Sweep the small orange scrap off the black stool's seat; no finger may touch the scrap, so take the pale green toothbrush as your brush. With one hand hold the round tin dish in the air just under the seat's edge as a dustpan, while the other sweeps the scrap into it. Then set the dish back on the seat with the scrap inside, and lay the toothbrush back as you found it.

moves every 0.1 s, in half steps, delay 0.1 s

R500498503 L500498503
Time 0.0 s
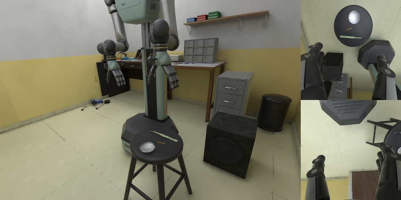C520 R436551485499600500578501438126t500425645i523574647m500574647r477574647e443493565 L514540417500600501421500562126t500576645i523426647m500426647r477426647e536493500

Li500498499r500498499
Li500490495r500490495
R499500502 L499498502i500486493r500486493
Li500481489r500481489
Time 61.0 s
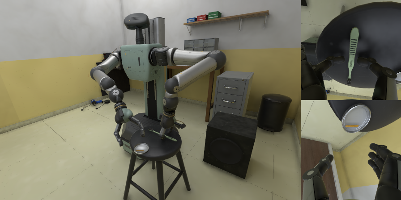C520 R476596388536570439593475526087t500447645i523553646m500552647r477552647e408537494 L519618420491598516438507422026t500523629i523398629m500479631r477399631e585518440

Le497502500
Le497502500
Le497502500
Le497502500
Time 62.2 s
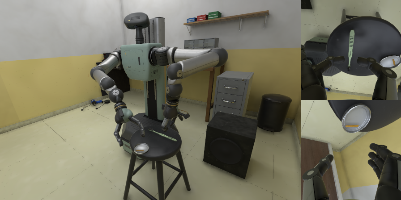C520 R476596388536570439593475526087t500447645i523553646m500552647r477552647e408537494 L523600415491598516438507422026t500523629i523398629m500479631r477399631e588514443

L505478494e498498499
Le498500499
Le498502499
Le498500499
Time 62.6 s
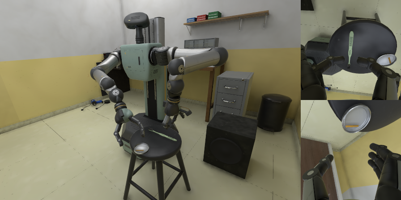C520 R476596388536570439593475526087t500447645i523553646m500552647r477552647e408537494 L524597414491598516438507422026t500523629i523398629m500479631r477399631e588514443

Le498500499
Le498500499
Le498502499
Le498502499
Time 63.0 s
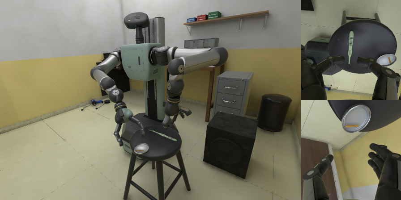C520 R476596388536570439593475526087t500447645i523553646m500552647r477552647e408537494 L523597414491598516438507422026t500523629i523398629m500479631r477399631e588513443

Le498502499
Le498500499
Le498500499
Le498500499
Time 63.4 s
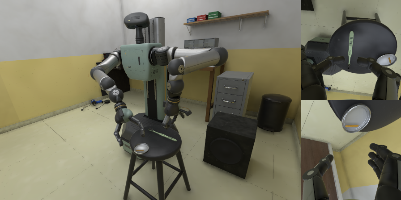C520 R476596388536570439593475526087t500447645i523553646m500552647r477552647e408537495 L524597414491598516438507422026t500523629i523398629m500479631r477399631e588513443

Le498502499
Le498502499
hold
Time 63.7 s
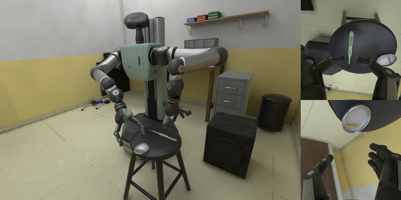C520 R476596388536570439593475526087t500447645i523553646m500552647r477552647e408537495 L523597414491598516438507422026t500523629i523398629m500479631r477399631e588514443

hold
hold
hold
hold
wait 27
done
